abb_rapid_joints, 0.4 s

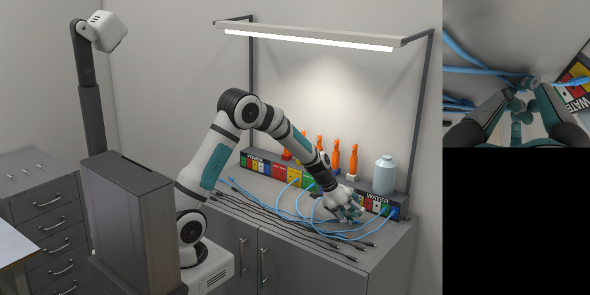R joints 10 29 105 -44 30 79, 649 -193 11, 30 -40 -87, 52 -70 50, 39, tips 0 28 100, 8 2 142, 16 22 108, -16 22 108, -8 2 142. Torso joints 528. Base. Camera -586 -856 875, 63 67 -39, 72 -70 -3
MoveAbsJ [10.2,29.4,105.2,-43.6,29.8,78.7], vmax, fine, tool0;
g_MoveTo 39.0;
Set_thumb [0.0,28.2,99.6];
Set_index [8.1,1.9,142.3];
Set_middle [16.1,21.7,108.3];
Set_ring [-16.2,22.0,108.2];
Set_little [-8.1,2.0,142.4];
Set_torso [528.4];
Set_base [0.0,0.0,0.0];

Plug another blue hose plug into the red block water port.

MoveAbsJ [12.0,24.1,106.1,-34.6,28.2,59.9], vmax, fine, tool0;
g_MoveTo 38.9;
Set_thumb [0.0,28.1,99.7];
Set_index [-11.7,2.6,127.6];
Set_middle [16.2,21.7,108.8];
Set_little [10.9,2.1,128.4];
Set_base [0.2,0.0,0.0];
